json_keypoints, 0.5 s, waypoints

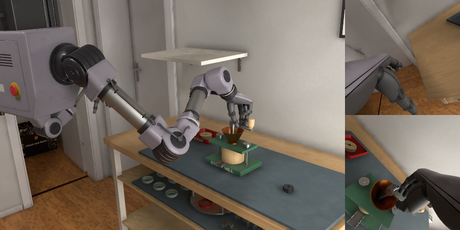R 527 -493 197, -1 -16 -99, 98 -17 2, 19, tips 15 29 124, 22 64 125, 5 63 125, -12 43 56, -28 40 51. L 556 281 150, 0 0 -100, -100 0 0, 96, tips 15 12 123, 26 -105 124, 5 -106 125, -16 -106 122, -40 -102 103. Base. Camera -636 -1012 641, 77 55 -30, 57 -82 -5
{"right": {"points": [528.0, -474.0, 315.8, 508.0, -489.5, 196.8, 546.6, -496.4, 197.7], "thumb": [14.9, 29.3, 123.6], "index": [21.9, 63.7, 125.2], "middle": [5.0, 63.2, 125.3], "ring": [-11.7, 42.5, 55.9], "little": [-27.7, 39.9, 50.7]}, "left": {"points": [555.5, 281.5, 270.2, 497.5, 281.5, 150.2, 613.5, 281.5, 150.2], "thumb": [15.0, 12.0, 123.1], "index": [25.9, -105.4, 124.4], "middle": [5.0, -106.2, 125.3], "ring": [-16.1, -106.3, 121.7], "little": [-39.7, -102.0, 103.2]}, "base": [0.0, 0.0, 0.000]}

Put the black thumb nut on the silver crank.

{"right": {"points": [525.7, -481.5, 374.8, 489.6, -493.3, 255.4, 560.5, -506.8, 257.1], "thumb": [14.9, 12.8, 124.2], "index": [23.5, 80.3, 125.3], "middle": [5.0, 80.0, 125.4], "ring": [-11.5, 40.0, 65.4], "little": [-27.5, 38.1, 58.6]}, "base": [0.0, -0.2, 0.000]}
